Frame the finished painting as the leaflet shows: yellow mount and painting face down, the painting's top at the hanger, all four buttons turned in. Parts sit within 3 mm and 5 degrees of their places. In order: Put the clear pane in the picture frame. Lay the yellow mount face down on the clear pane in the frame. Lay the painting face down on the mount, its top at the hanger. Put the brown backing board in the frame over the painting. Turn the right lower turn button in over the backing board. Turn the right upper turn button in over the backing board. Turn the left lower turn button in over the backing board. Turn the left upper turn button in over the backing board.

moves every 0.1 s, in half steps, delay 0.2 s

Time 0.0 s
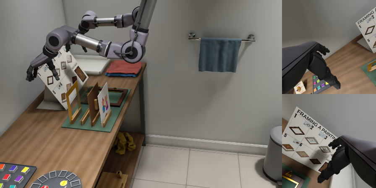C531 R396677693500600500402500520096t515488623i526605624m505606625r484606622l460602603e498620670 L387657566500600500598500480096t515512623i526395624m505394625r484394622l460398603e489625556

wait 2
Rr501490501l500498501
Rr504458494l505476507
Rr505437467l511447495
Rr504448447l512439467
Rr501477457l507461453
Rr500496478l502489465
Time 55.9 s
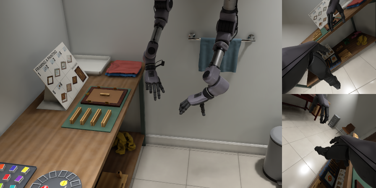C531 R514729645501599490510490401049t574572597i529634606m505636617r486584621l469558600e531616712 L562730594490599503597510476096t515512623i526395624m505394625r484394622l460398603e607631640

Rt493508496i500500501m500503497
Rt494498506i499495506m500475517r501494504l499504497
Rt491489513i498481516m500419517r505447517l505478512
Rt482484515i497477517m500394478r508406490l514435506
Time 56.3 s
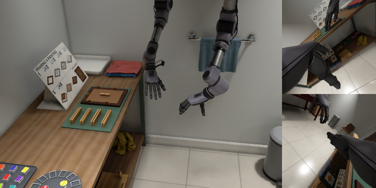C531 R514729645501599490510490401029t561599579i530639602m505646609r481637605l457617591e531616712 L562730594490599503597510476096t515512623i526395624m505394625r484394622l460398603e607631640

Rt476482512i498479513m500420442r507413452l516423472
Rt483490505i499486507r503453443l510446452
Rt491495501
Rt497497501m500501493
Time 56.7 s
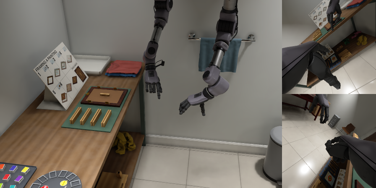C531 R514729645501599490510490401000t536581594i527614620m505540571r489537573l473537572e531616712 L561730594490599503597510476096t515512623i526395624m505394625r484394622l460398603e607631640

Rt498497501m500500497r500501494l500501495
Rr500501495 Lt505497501i500497499m500499500
Lt534476501i501487494m500492499r500497499
Lt557446489i502478488m500478495r499488496l499496497
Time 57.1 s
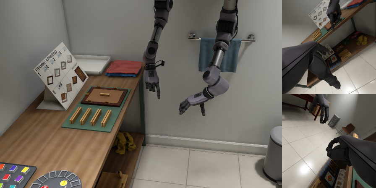C531 R514729645501599490510490401000t533578594i527611621m505540564r489537560l473536555e531616712 L561730594490599503597510476096t516511623i526394624m505394625r484394622l460398603e607631640

Lt553420469i504466475m500465486r498475488l498492495
Lt516412454i503475479m500468484r497472484l497485488
Lt485433461i502487487m500480486r498480486l496483485
Lm500490491r499490491l497489489
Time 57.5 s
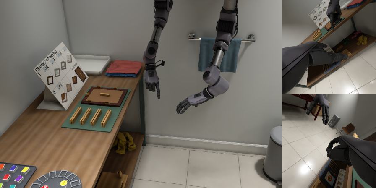C531 R514729645501599490510490401000t533578594i527611621m505540564r489537559l473537554e531616712 L561730594490599503597510476058t581434596i530362603m505359614r482370611l459391599e607631640

Lt490491496i500501501m500497496
Lt494502506i499508508m500518512r501508507l500500499
Lt492511513i498515514m500575517r505548519l505522513
Lt483516515i498521516m500605481r508592498l513563507
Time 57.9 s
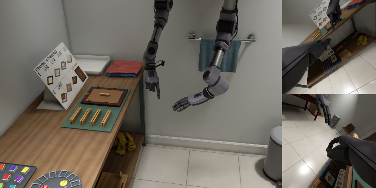C531 R514729645501599490510490401000t533578594i527611621m505540564r489537559l473537554e531616712 L561730594490599503597510476028t560400578i530361602m505355609r481362604l457383591e607631640

Lt477516512i498522513m500583445r507590451l516579474
Lt482512508i498514508m500536443r504553441l511555451
Lt490506501i499509504l503520459
Lt497505502m500500492
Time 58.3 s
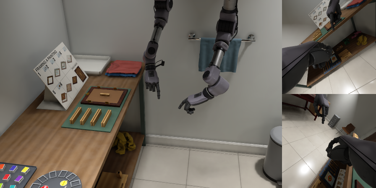C531 R514729645501599490510490401000t533578594i527611621m505540564r489537559l473537554e531616712 L562730594490599503597510476000t537417594i527386620m505460572r489464573l473463574e607631640

Lt498503501r500499494l500500495
Lm500500499r500498496l500499497 B501500498
Lt499501500 B503498492
Lt500500499 B506496484
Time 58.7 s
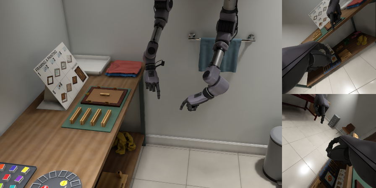C531 R514729645501599490510490401000t533578594i527611621m505540564r489537559l473537554e531616712 L561730594490599503597510476000t533422596i526390621m505460564r489463560l473464556e607631640

B509493475
B512491466
B515489457
L498500499499500502500 B517487450
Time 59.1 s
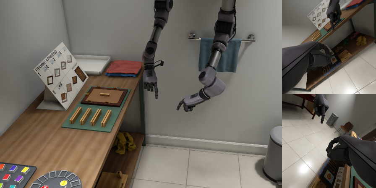C531 R510729646501599490503490401000t533578594i527611621m505540564r489537559l473537554e531616712 L554730592490599504595510470000t533422595i526390621m505460564r489462559l473464555e602631635

L500500500 B519485443
B522483437
B524481430
B525480427
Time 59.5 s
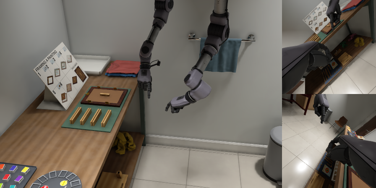C531 R500729650499599490487490401000t533578594i527611621m505540564r489537559l473537554e532616711 L534730589490599505588511455000t533422595i526390621m505460564r489462559l473464555e590631623

B526479422
B528478419
B529477415
B529476414
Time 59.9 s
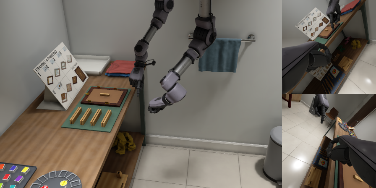C531 R487729657497599490466490407000t533578594i527611621m505540564r489537559l473537554e532616710 L508730590492599507576511436000t533422595i526390621m505460564r489462559l473464555e569631612

B529476414
B529476414
B528477416
B528477418
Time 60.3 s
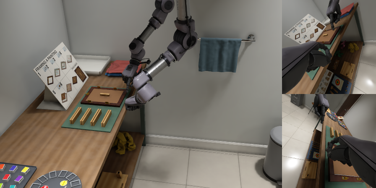C531 R475729668495599491444490418000t533578594i527611621m505540564r489537559l473537554e532616709 L478730599494599509558511419000t533422595i526390621m505460564r489462559l473464555e544631604

B527479423
B526480425
B523481430
B522483435
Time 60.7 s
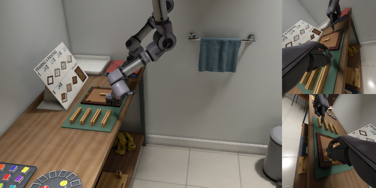C531 R467729681493599493426490433000t533578594i527611621m505540564r489537559l473537554e532616708 L454730613496599510538511408000t533422595i526390621m505460564r489462559l473464555e519631603

B519485444
B517487451
B514489459
B512492467
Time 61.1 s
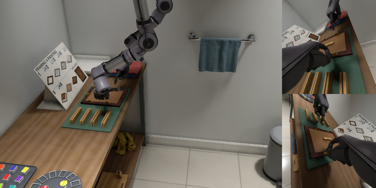C531 R463729692492599494416490447000t533578594i527611621m505540564r489537559l473537554e532616707 L439730627498599510522511403000t533422595i526390621m505460564r489462559l473464555e501631606

B509494474
B506496483
B503498492
hold
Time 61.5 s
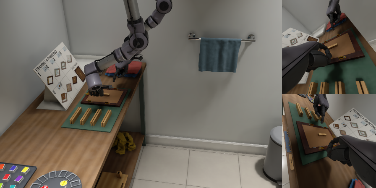C531 R462729697491599495412490454000t533578594i527611621m505540564r489537559l473537554e531616707 L433730634498599511514511402000t533422595i526390621m505460564r489462559l473464555e493631608

hold
hold
hold
R502514501 L506516525
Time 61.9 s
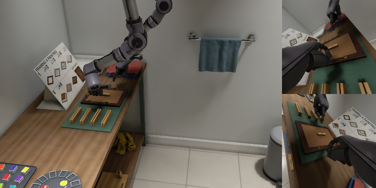C531 R462729697491599495412490454000t533578594i527611621m505540564r489537559l473537554e531616706 L433730634498599511514511402000t533422595i526390621m505460564r489462559l473464555e493631608

R502530501 L511532547
R501536506 L510540549
R502536504 L504538527
R503536500 L502540507
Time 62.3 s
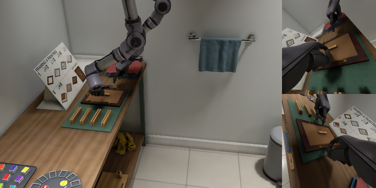C531 R463734698491599495412490454000t533578594i526611621m505540564r489537559l473537554e528619709 L434735641498599511514511402000t533422595i526390621m505460564r489462559l473464555e489631613

R502532501 L500538503
R500522497 L500536500
R498510493 L500530500
R497504485 L501524498i500503501
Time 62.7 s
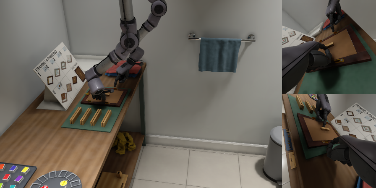C531 R463741697491599495412490454000t533578594i526611621m505540564r489537559l473537554e523622712 L434742642498599512514512402000t533422595i527387620m505460564r489462559l473464555e482632613

R493502479500496500500 Li499507503
R492502478500484500500 L503516505i499509504
R492504478500470500500 Li499510505
R495504483500462500500
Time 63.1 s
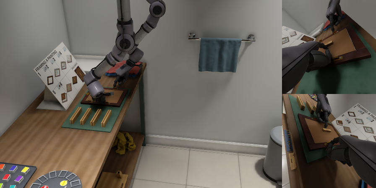C531 R461741693491599494414489450000t533578594i526610622m505540564r489537559l473537554e521623709 L434744642498599515513515402000t533422595i527383618m505460564r489462559l473464555e478632611

R503504487501458498500 Li499511505
R511504496501458498500 Li499512505
R516504503501460498500 Li499510505
R512504507501464498500 Li499511505
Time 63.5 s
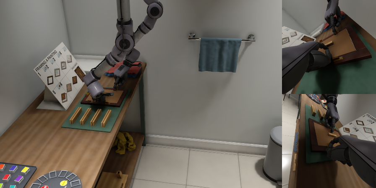C531 R460741691492599492430489429000t533578594i527611621m505540564r489537559l473537554e517625710 L434744642498599516513516402000t533422595i527384619m505460564r489462559l473464555e478632611

R509502505501468496500 Li499512505
R498496509501486496500i500496502 Li498515505
R483492515500506497500i500495502 Li498516505
R469490529500520500500 Li498516506
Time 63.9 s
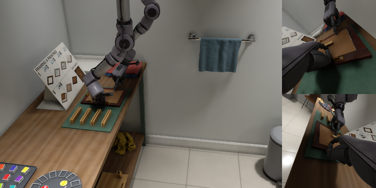C531 R458741692494599491443489419000t533578594i527613620m505540564r489537559l473537554e514626712 L434744642498599516513516402000t533422595i527385619m505460564r489462559l473464555e478632611

R453492542502528501500 Li498516506
R445496546500532500500i500501500
R434498544500534500500 Li498517506
R430502536500534500500
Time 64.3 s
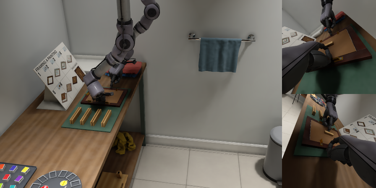C531 R450740699493599492429489431000t533578594i526609622m505540564r489537559l473537554e513627715 L434744642498599516513516402000t533422595i527385620m505460564r489462559l473464555e478632611

R436506523503532500500 Li498518506
R455506505502528501500
R476504488502522501500 Li498518506
R489502478 Li498519506
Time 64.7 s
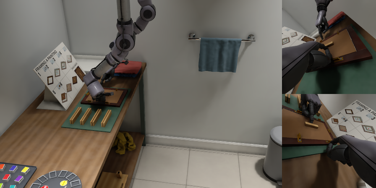C531 R437741704491599494415489449000t533578594i526610622m505540564r489537559l473537554e507629714 L434743643498599516513516402000t533422595i527386620m505460564r489462559l473464555e478632611

R493502474500502500500 Li498519506
R492502475500484500500 Li498520506
R491504472501468498500i500502499
R498504478500460497500i500502499 Li498519505
